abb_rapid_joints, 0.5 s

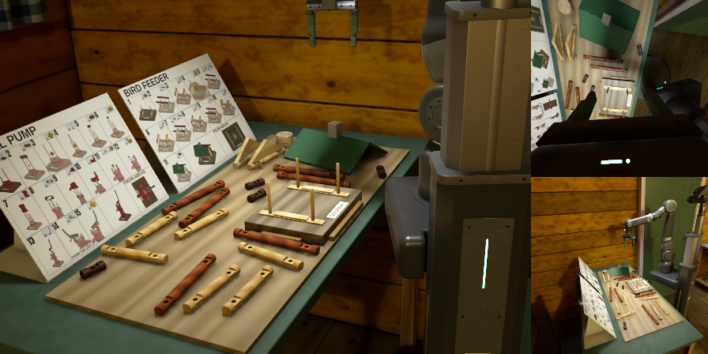R joints -49 10 92 0 78 60, 350 235 366, 0 -1 -100, -19 -98 1, 84. Torso joints 443. Base. Camera -1163 256 669, 92 9 -39, 8 -100 -6
MoveAbsJ [-49.3,10.2,92.3,-0.4,77.7,60.4], vmax, fine, tool0;
g_MoveTo 84.3;
Set_torso [443.4];
Set_base [0.0,0.0,0.0];

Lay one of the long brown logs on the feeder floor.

MoveAbsJ [-61.6,20.2,90.1,-0.3,69.7,79.4], vmax, fine, tool0;
g_MoveTo 40.5;
Set_base [-0.1,0.0,0.0];
